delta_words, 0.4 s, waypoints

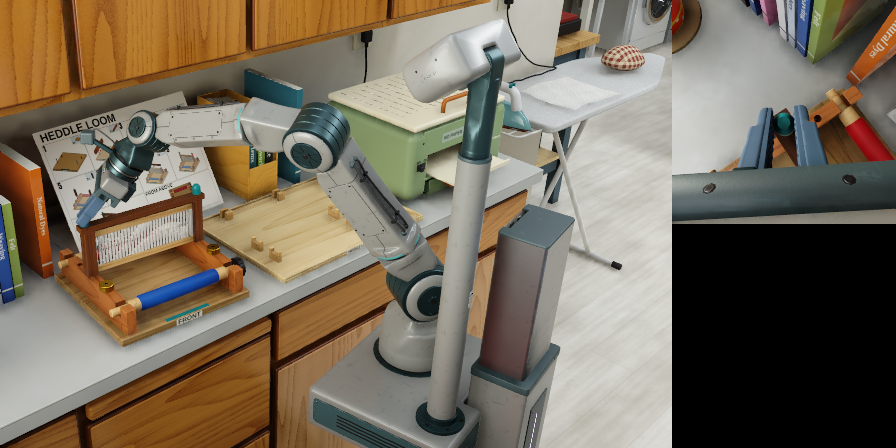R -457 808 1491, -61 79 -12, -19 0 98, 16. Base. Camera 1017, 2 47 88, 100 -5 0

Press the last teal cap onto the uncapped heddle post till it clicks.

R down 4 away 1 tipaway 0 close 16 B500500500
